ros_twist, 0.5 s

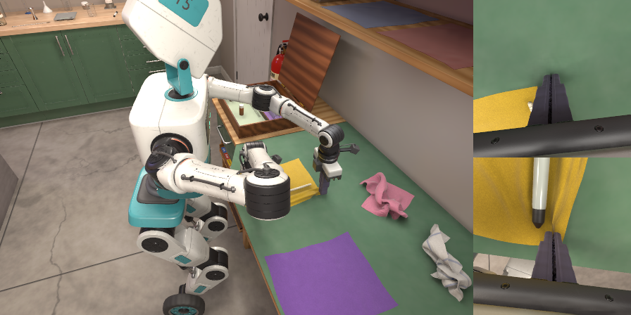R 285 -148 15, 0 1 -100, 28 -96 -1, 2. L 555 -81 17, 9 2 -100, 13 -99 0, 2. Base. Camera 215 -790 812, 2 75 -66, 100 -4 -1

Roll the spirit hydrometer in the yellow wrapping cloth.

right_twist: {linear: {x: -0.004, y: 0.013, z: 0.022}, angular: {x: -0.13, y: -0.03, z: 0.00}}
right_gripper: {position: 0.000}
left_twist: {linear: {x: 0.006, y: 0.024, z: 0.029}, angular: {x: -0.13, y: -0.03, z: 0.26}}
left_gripper: {position: 0.001}
cmd_vel: {linear: {x: 0.000, y: 0.000}, angular: {z: 0.000}}
